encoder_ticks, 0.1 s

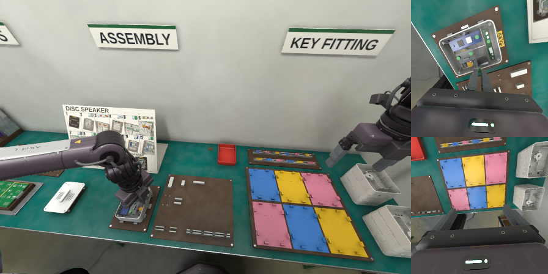R joints -11 132 16 114 -72 38 130, 413 -356 305, 0 0 -100, 0 -100 0, 110. L joints 93 68 -112 126 -73 -10 32, 352 265 68, 1 -1 -100, 91 -40 1, 8. Torso joints 739. Base. Camera 136 9 646, 70 8 -71, 11 -99 0
1926,3551,2232,3343,1229,2478,3531,110,3111,2826,773,3478,1217,1934,2409,8,739,0,0,2048

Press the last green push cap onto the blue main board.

1924,3552,2233,3342,1230,2478,3531,110,3105,2952,775,3501,1203,1923,2489,0,739,0,0,2048
